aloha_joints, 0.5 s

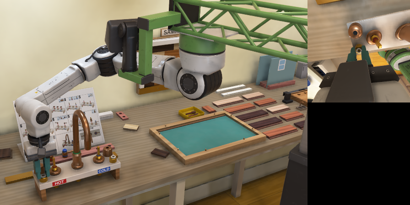R joints -3 89 -108 85 -90 72 -74, 683 366 896, 0 0 -100, -31 -95 0, 20. Torso joints 440. Base. Camera -320 948 1670, 60 -68 -41, -74 -67 3
[-0.045, 1.553, -1.887, 1.487, -1.563, 1.252, -1.296, 0.21, 0.440, 0.000, 0.000, 0.000]

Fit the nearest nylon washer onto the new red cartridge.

[-0.036, 1.586, -1.865, 1.509, -1.537, 1.277, -1.292, 0.14, 0.440, 0.000, 0.000, 0.000]
